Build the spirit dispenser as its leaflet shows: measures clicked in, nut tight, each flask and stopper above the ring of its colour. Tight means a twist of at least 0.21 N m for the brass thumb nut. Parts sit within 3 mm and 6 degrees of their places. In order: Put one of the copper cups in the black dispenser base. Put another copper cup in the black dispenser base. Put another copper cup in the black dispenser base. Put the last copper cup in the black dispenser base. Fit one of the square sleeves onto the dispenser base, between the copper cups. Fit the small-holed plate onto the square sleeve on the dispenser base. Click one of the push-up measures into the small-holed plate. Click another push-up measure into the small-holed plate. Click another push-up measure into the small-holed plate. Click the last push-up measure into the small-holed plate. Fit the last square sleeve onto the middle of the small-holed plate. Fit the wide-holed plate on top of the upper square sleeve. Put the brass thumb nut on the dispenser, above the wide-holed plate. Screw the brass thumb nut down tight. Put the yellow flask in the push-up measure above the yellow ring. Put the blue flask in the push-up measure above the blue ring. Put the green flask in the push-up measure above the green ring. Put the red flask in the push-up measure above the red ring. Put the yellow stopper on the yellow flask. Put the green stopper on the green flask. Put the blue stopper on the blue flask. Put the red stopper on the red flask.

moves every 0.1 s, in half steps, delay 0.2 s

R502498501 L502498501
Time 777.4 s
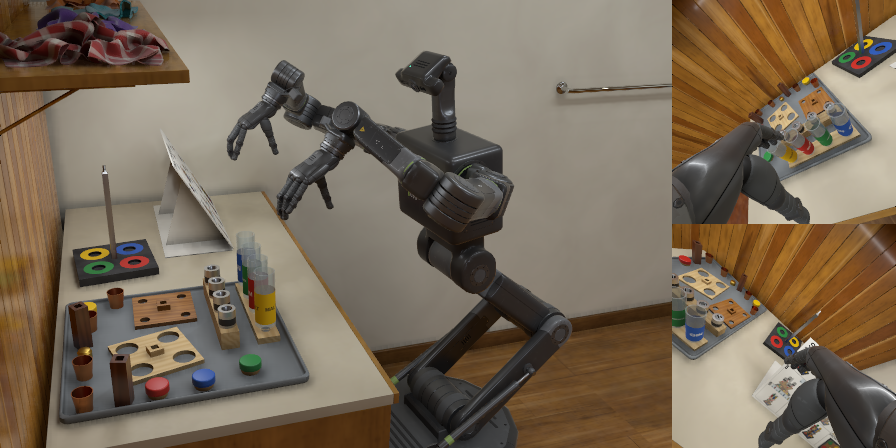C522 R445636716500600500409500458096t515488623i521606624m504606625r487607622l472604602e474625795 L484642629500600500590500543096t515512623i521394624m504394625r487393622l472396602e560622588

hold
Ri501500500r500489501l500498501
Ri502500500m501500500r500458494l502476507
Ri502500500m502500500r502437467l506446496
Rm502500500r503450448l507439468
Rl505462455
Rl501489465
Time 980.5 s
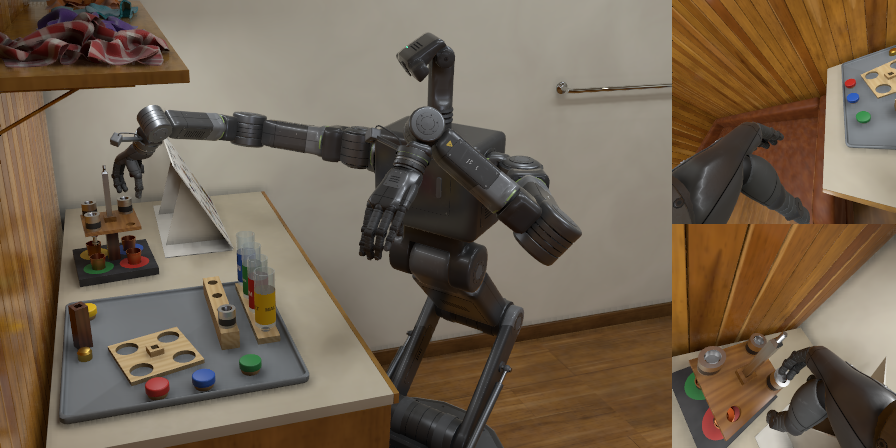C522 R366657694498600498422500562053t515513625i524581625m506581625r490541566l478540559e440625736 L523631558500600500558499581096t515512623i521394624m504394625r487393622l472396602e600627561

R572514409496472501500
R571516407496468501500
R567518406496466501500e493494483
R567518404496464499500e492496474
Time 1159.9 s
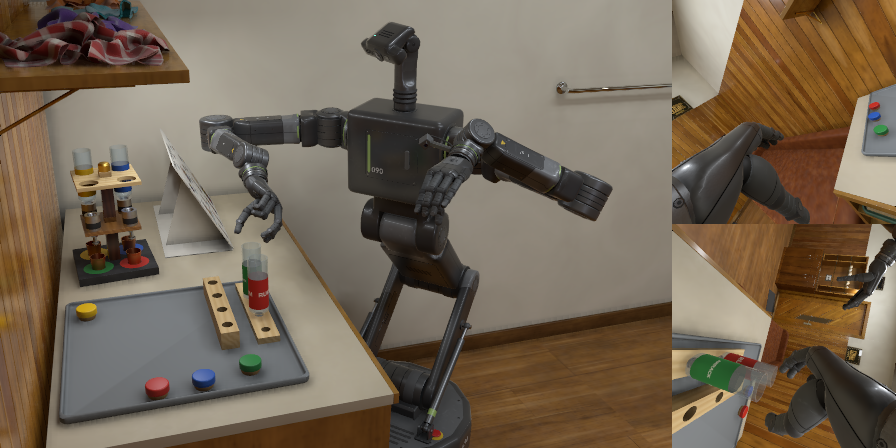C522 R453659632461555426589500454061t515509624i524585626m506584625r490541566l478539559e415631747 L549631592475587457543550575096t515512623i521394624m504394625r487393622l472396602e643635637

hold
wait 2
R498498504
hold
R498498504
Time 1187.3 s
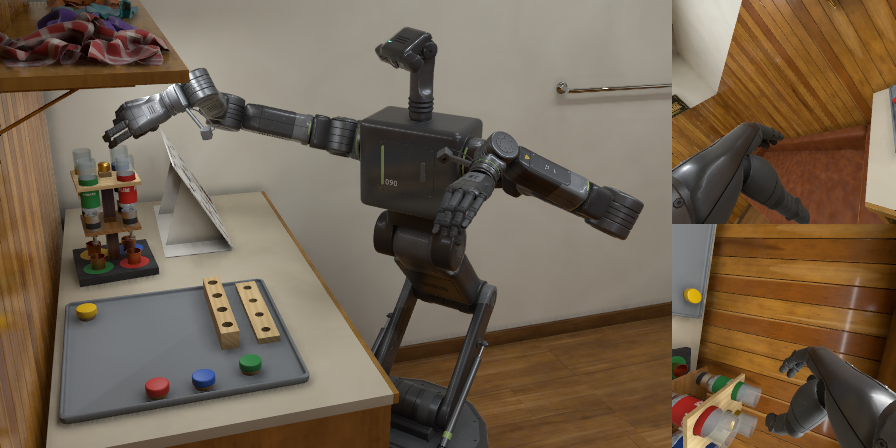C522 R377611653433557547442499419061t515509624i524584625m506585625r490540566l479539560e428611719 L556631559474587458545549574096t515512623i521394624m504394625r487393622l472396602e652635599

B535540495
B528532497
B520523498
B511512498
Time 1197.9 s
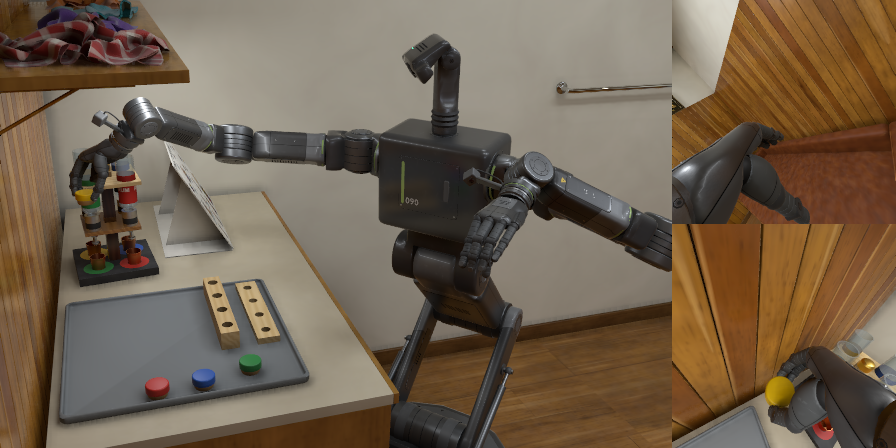C522 R357636639478591465415499553038t515519624i524572625m506572625r490543556l478542551e434625698 L562631531473587458546550573096t515512623i521394624m504394625r487393622l472396602e658635572

R473430587500504500500
R466446596
R461466600500502500500
R460476606500504502500
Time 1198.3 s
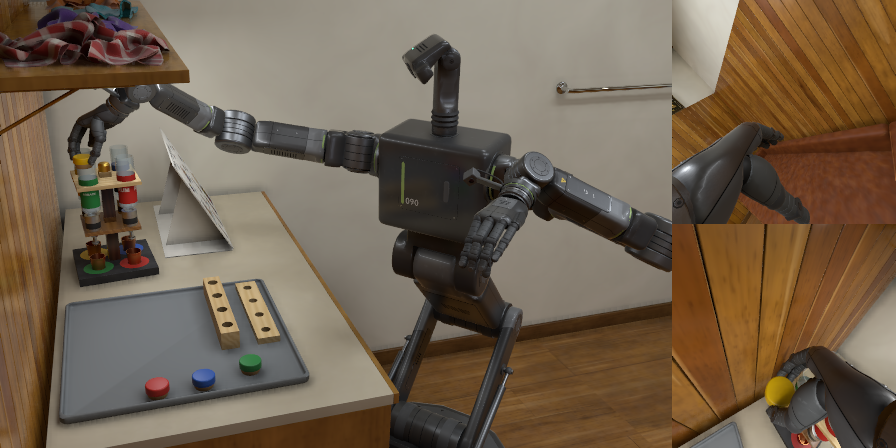C522 R352620655477591467417500555038t515519624i524572625m506572625r490543556l478542551e435618701 L562631531473587458546550573096t515512623i521394624m504394625r487393622l472396602e658635572

R460488606
R462496608
R465502602500502500500
R470506597
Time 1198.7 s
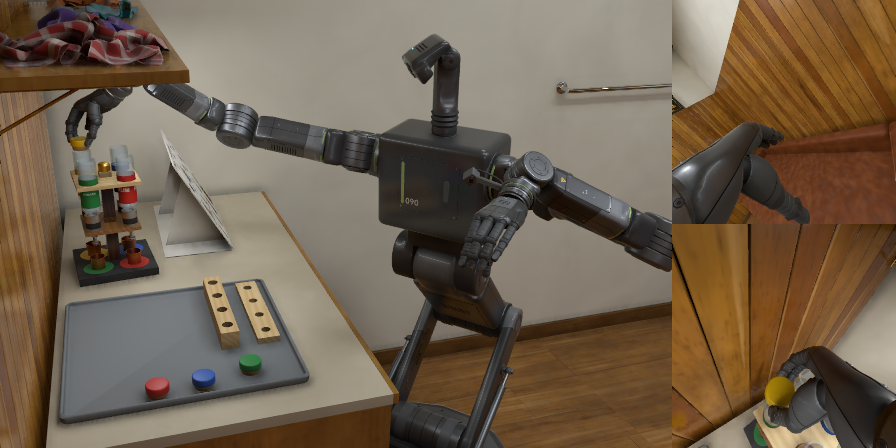C522 R343617676477591467417499556038t515519624i524572625m506572625r490543556l478542551e436615706 L562630531473587458546550573096t515512623i521394624m504394625r487393622l472396602e658635572

R477508572
R486508549
R495504522
R501502506
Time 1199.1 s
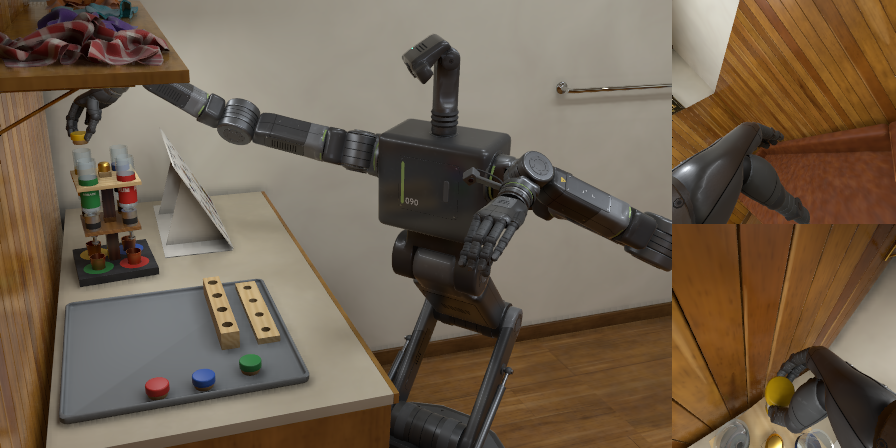C522 R337619693477591467418500557038t515519624i524572625m506572625r490543556l478542551e437613709 L562630531473587458546550573096t515512623i521394624m504394625r487393622l472396602e658635572

R502500498
hold
hold
hold
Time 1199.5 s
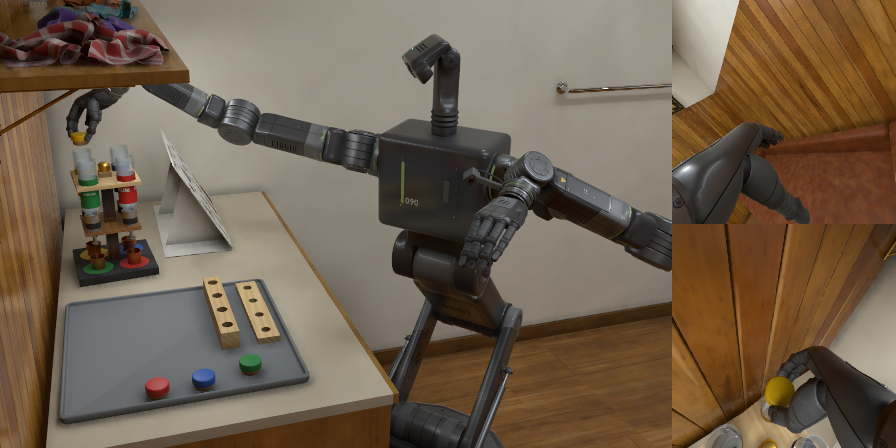C522 R337620695477591467418500557038t515519624i524572625m506572625r490543556l478542551e437614710 L562630531473587458546550573096t515512623i521394624m504394625r487393622l472396602e658635572

hold
hold
hold
R504496497
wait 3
R502502500
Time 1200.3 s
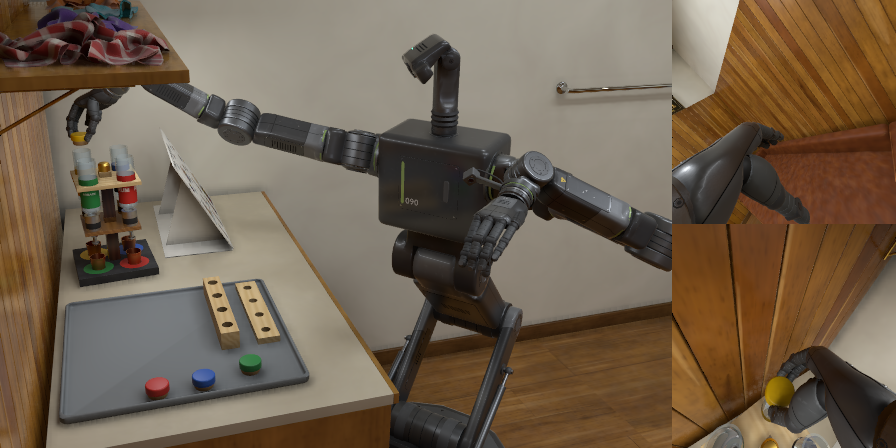C522 R337619695477591467418499557038t515519624i524572625m506572625r490543556l478542551e437614710 L562630531473587458546550573096t515512623i521394624m504394625r487393622l472396602e658635572

R502508500498500502500
R502514502
R502514500
R502512500
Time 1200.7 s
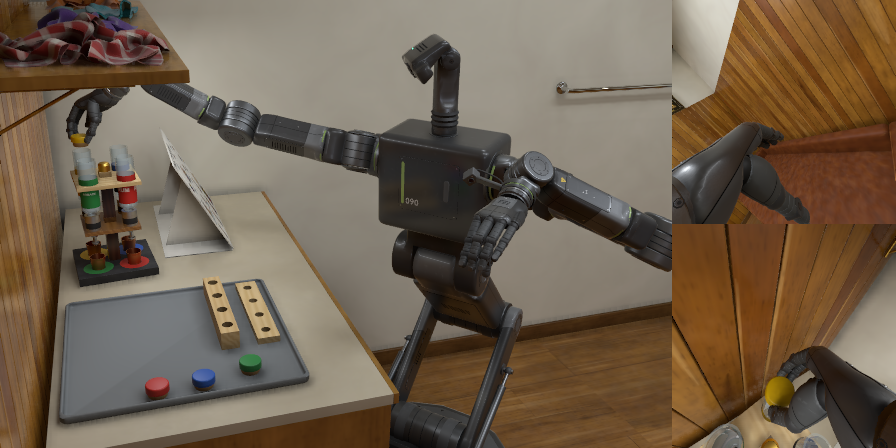C522 R337621695476591466418499557038t515519624i524572625m506572625r490543556l478542551e437615711 L562630531473587458546550573096t515512623i521394624m504394625r487393622l472396602e658635572

R502512498
R502512498
R502514498
R502512500
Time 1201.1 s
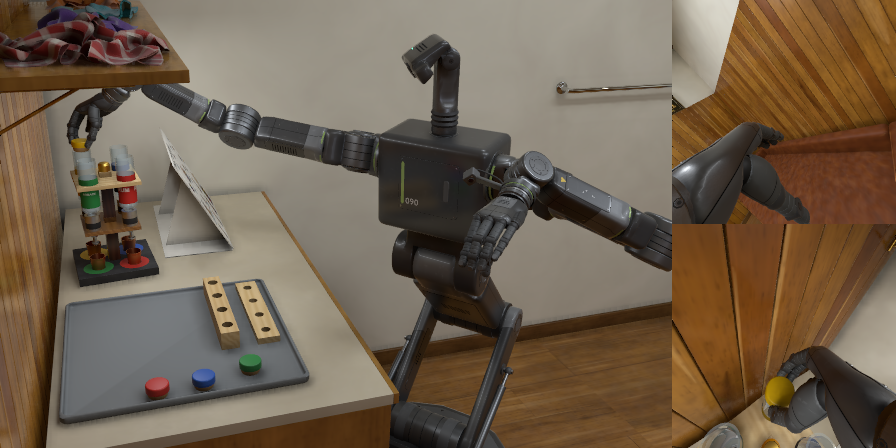C522 R336625695476591466418499557038t515519624i524572625m506572625r490543556l478542551e437618714 L562630531473587458546550573096t515512623i521394624m504394625r487393622l472396602e658635572

R502510500
hold
hold
hold
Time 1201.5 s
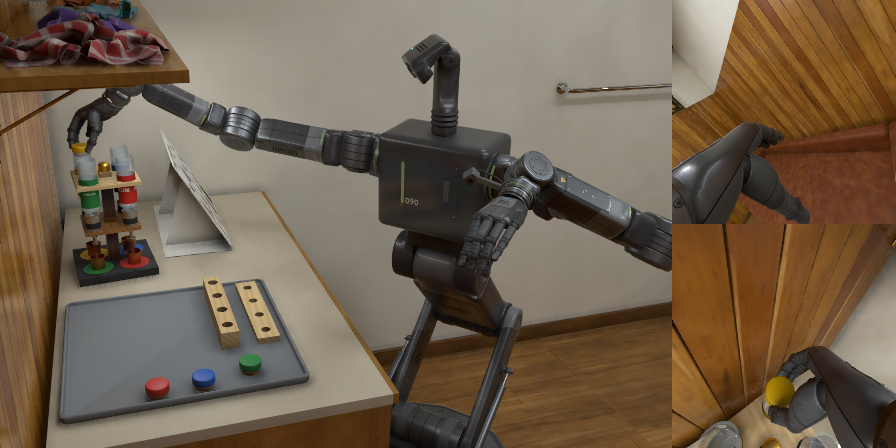C522 R336627695476591466418499557038t515519624i524572625m506572625r490543556l478542551e437619715 L562630531473587458546550573096t515512623i521394624m504394625r487393622l472396602e658635572

hold
Rt500517497i498492498m501491498
R502500498498498500500t500506499i499497499m500497499
R502498498t500499500i500501500m500501500
R502498500t500499500
